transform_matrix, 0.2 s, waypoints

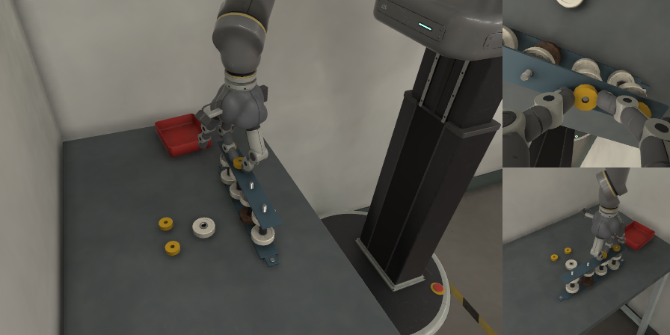R 507 29 122, 0 0 -100, 32 -95 0, 22, tips 0 -25 175, 30 100 175, 0 21 178, -30 102 174. Base. Camera 725 641 629, -29 -72 -63, -94 35 2
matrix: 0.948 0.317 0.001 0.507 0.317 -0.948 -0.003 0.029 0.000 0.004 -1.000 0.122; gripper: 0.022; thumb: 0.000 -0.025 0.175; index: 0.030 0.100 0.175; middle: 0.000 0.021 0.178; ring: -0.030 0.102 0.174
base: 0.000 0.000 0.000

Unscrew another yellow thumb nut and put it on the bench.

matrix: 0.707 0.707 0.002 0.507 0.707 -0.707 -0.003 0.029 0.000 0.004 -1.000 0.122; gripper: 0.008; thumb: 0.000 -0.014 0.172; index: 0.030 0.099 0.175; middle: 0.000 0.004 0.172; ring: -0.030 0.108 0.170
